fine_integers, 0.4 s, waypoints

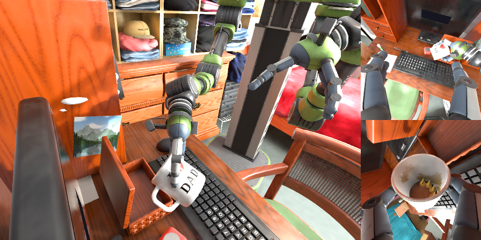R 869 85 147, 50 35 -79, -64 -46 -61, 77, tips 0 -46 145, 12 48 147, -12 49 147. L 697 232 352, 78 -5 -62, -6 -100 0, 126, tips 0 75 145, 12 -74 147, -12 -74 147. Camera 1116 263 510, -68 -48 -56, -62 79 7
86853,8514,14658,-22485,11578,-3945,7730,0,-4624,14535,1152,4759,14673,-1151,4874,14665,69686,23184,35184,27996,-889,13608,12610,0,7519,14543,1152,-7410,14652,-1151,-7410,14652

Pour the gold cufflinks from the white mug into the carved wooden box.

87871,7443,13611,-20391,12544,-1932,6239,0,-2303,14249,1151,2792,14530,-1151,2758,14518,69679,23161,35194,28005,-898,13615,12610,0,7519,14542,1151,-7410,14652,-1152,-7410,14652
